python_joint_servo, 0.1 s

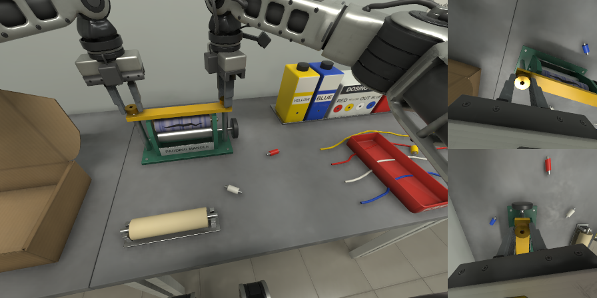R joints 97 15 -84 65 -87 100 -54, 535 -72 159, 0 0 -100, -97 -26 0, 29. L joints 104 30 -97 75 102 -93 53, 527 164 159, 0 0 -100, 14 -99 0, 29. Torso joints 329. Base. Head -8 46. Camera 120 -11 403, 69 -10 -72, -14 -99 0
right.servo_j([1.692, 0.260, -1.474, 1.135, -1.514, 1.737, -0.944])
right.gripper.move(0.029)
left.servo_j([1.823, 0.522, -1.696, 1.313, 1.784, -1.628, 0.929])
left.gripper.move(0.029)
torso.move(0.329)
base.move(0.000, 0.000, 0.000)
head.move(-0.138, 0.803)

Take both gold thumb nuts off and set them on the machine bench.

right.servo_j([1.691, 0.257, -1.466, 1.132, -1.520, 1.745, -1.463])
right.gripper.move(0.014)
left.servo_j([1.855, 0.521, -1.741, 1.313, 1.817, -1.607, 1.440])
left.gripper.move(0.014)
torso.move(0.327)
